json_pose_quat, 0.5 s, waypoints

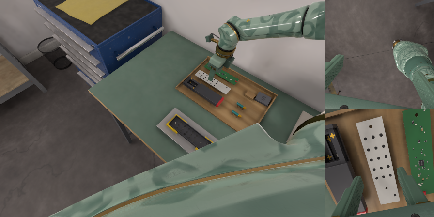R 448 -433 938, 0 0 -100, 41 -91 1, 54. L 328 492 1335, 0 0 -100, 0 -100 0, 110. Base. Head -23 60. Camera 92 -26 1482, 46 -20 -87, -40 -92 0
{"right": {"position": [0.448, -0.433, 0.938], "rotation": [0.003, 0.978, 0.208, 0.002], "gripper": 0.054}, "left": {"position": [0.328, 0.492, 1.335], "rotation": [0.000, 1.000, 0.001, 0.000], "gripper": 0.110}, "base": [0.000, 0.000, 0.000], "head": [-0.406, 1.051]}

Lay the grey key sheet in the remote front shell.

{"right": {"position": [0.448, -0.436, 0.896], "rotation": [0.003, 0.978, 0.209, 0.002]}, "head": [-0.405, 1.050]}
